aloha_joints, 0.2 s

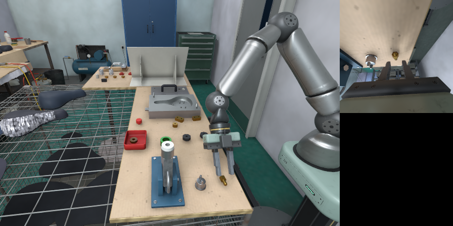R joints 54 39 60 121 7 40 -98, 453 95 44, -4 61 -79, -100 -6 0, 31. Torso joints 477. Base. Camera 671 506 494, -8 -87 -49, -100 8 2
[0.939, 0.680, 1.053, 2.116, 0.121, 0.691, -1.715, 0.29, 0.477, 0.000, 0.000, 0.000]

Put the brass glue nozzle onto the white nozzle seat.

[0.932, 0.687, 1.045, 2.118, 0.112, 0.682, -1.719, 0.29, 0.476, 0.000, 0.000, 0.000]
